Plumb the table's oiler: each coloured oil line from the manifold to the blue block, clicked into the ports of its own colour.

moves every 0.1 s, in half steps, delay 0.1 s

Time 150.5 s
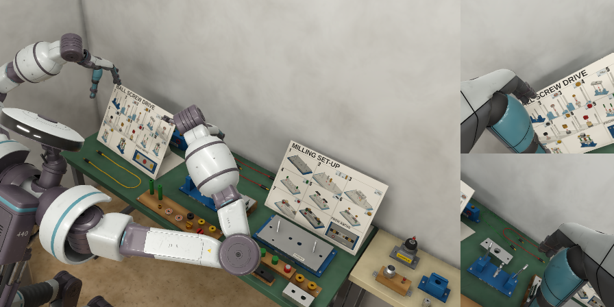C539 R488758561500600499555501583119t521486652i530630654m506630655e520757447 L378753658499600500444500417119t522514652i530370654m506370654e261752638

hold
R500496500 L500496500
R499484498e502504513 L499484498e514512507
R499468498e505506525 L499466498e529516514
R500454500e505496528 L500454500e533506514
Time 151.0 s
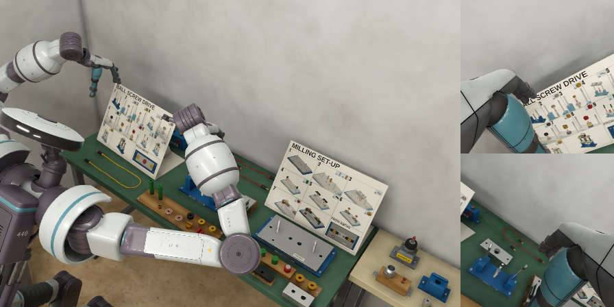C539 R488756560500600500555501583119t521486652i530630654m506630655e520757448 L377750657499600500444500417119t522514652i530370654m506370654e262753638

R500450500e500480522 L500450500e526488509
R499450498500500500500e500472517 L499452498e522480504
R499450498e500470514 L499450498e519476504
R500454500e499468513 L500452500502500499500e518474502
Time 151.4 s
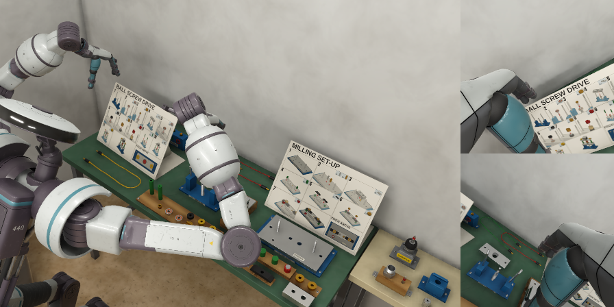C539 R488745560500600500555500584119t521486652i530630654m506630655e521754453 L377740657500600500444500417119t522514652i530370654m506370654e268751641

R501458502e498468508 L501458502e516476502
R501456502e498466508 L500456500e516474502
R500458500e498468508 L500458500e516472502
R499466498e499474506 L502466499e513476501
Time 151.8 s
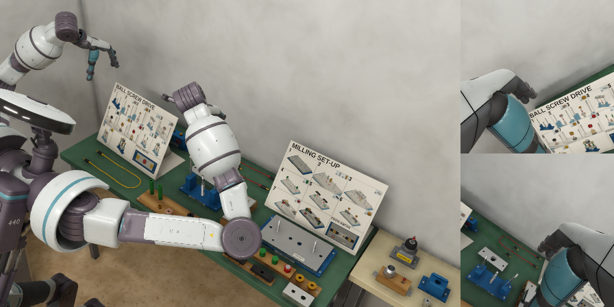C539 R488736561500600500555500584119t521486652i530630654m506630655e520747455 L377730657500600501444501417119t522514652i530370654m506370654e271746641

R500472500e499478506 L500472500e512480499
R501468502e497474507 L500468500e514480500
R501462502e497468507 L501462502e517478500
R500468500e496472505 L501468502499500503500e520482501
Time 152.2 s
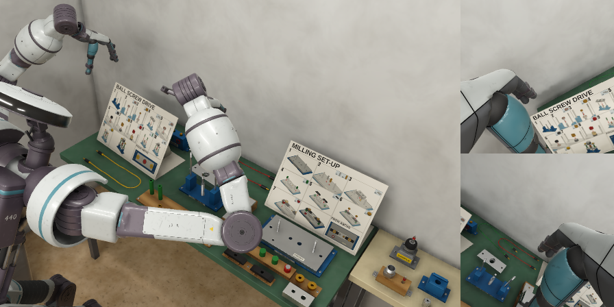C539 R488729561500600500555500584119t521486652i530630654m506630655e520742457 L378723657500600501444501417119t522514652i530370654m506370654e274742641

R500482500e496482501 L501484502e516494499
R501496502e498494501 L501496502e512506499
hold
hold
